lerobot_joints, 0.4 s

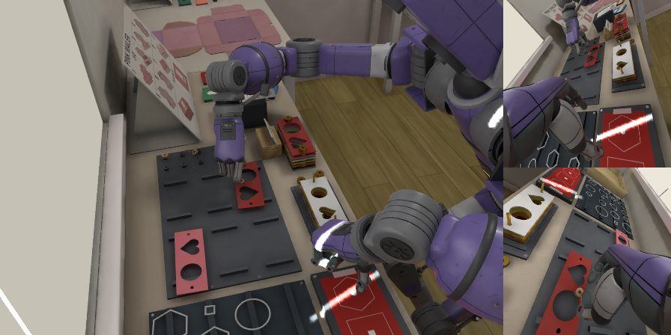R joints 116 43 -67 89 97 -80 -31, 570 -137 39, -3 -12 -99, 26 96 -12, 8, tips 17 30 106, 18 64 108, 7 43 75, -10 40 66. L joints 141 76 -90 117 112 -66 -20, 464 222 97, 0 0 -100, -49 87 0, 46, tips 15 -5 125, 15 -88 126, 6 -43 74, -10 -40 66. Torso joints 247. Base. Camera 666 669 717, -12 -77 -63, -98 21 -7
{"right_j1.pos": 116.0, "right_j2.pos": 43.4, "right_j3.pos": -66.6, "right_j4.pos": 89.2, "right_j5.pos": 97.1, "right_j6.pos": -79.6, "right_j7.pos": -31.3, "right_grip.pos": 8, "right_thumb_x.pos": 17.3, "right_thumb_y.pos": 30.5, "right_thumb_z.pos": 106.3, "right_index_x.pos": 17.6, "right_index_y.pos": 64.0, "right_index_z.pos": 107.8, "right_middle_x.pos": 6.7, "right_middle_y.pos": 43.1, "right_middle_z.pos": 74.5, "right_ring_x.pos": -9.8, "right_ring_y.pos": 40.1, "right_ring_z.pos": 66.3, "left_j1.pos": 140.9, "left_j2.pos": 76.1, "left_j3.pos": -89.5, "left_j4.pos": 117.4, "left_j5.pos": 111.5, "left_j6.pos": -65.7, "left_j7.pos": -19.8, "left_grip.pos": 48, "left_thumb_x.pos": 15.0, "left_thumb_y.pos": -5.0, "left_thumb_z.pos": 124.7, "left_index_x.pos": 15.3, "left_index_y.pos": -88.0, "left_index_z.pos": 125.7, "left_middle_x.pos": 6.4, "left_middle_y.pos": -43.4, "left_middle_z.pos": 73.9, "left_ring_x.pos": -10.1, "left_ring_y.pos": -40.1, "left_ring_z.pos": 65.9, "t1.pos": 246.8, "forward.pos": 0.0, "left.pos": 0.0, "turn_left.pos": 0.0}

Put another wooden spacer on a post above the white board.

{"right_j1.pos": 114.6, "right_j2.pos": 43.6, "right_j3.pos": -66.9, "right_j4.pos": 89.5, "right_j5.pos": 96.3, "right_j6.pos": -78.5, "right_j7.pos": -31.7, "right_grip.pos": 8, "right_thumb_x.pos": 17.3, "right_thumb_y.pos": 30.3, "right_thumb_z.pos": 106.3, "right_index_x.pos": 17.1, "right_index_y.pos": 64.0, "right_index_z.pos": 107.7, "right_middle_x.pos": 6.7, "right_middle_y.pos": 43.1, "right_middle_z.pos": 74.6, "right_ring_x.pos": -9.8, "right_ring_y.pos": 40.0, "right_ring_z.pos": 66.4, "left_j1.pos": 140.5, "left_j2.pos": 76.2, "left_j3.pos": -89.0, "left_j4.pos": 115.8, "left_j5.pos": 113.2, "left_j6.pos": -66.8, "left_j7.pos": -23.5, "left_grip.pos": 48, "left_thumb_x.pos": 15.0, "left_thumb_y.pos": -5.6, "left_thumb_z.pos": 124.8, "left_index_x.pos": 15.3, "left_index_y.pos": -88.2, "left_index_z.pos": 125.7, "left_middle_x.pos": 6.4, "left_middle_y.pos": -43.4, "left_middle_z.pos": 74.0, "left_ring_x.pos": -10.1, "left_ring_y.pos": -40.1, "left_ring_z.pos": 65.7, "t1.pos": 246.7, "forward.pos": 0.2, "left.pos": 0.0, "turn_left.pos": 0.0}
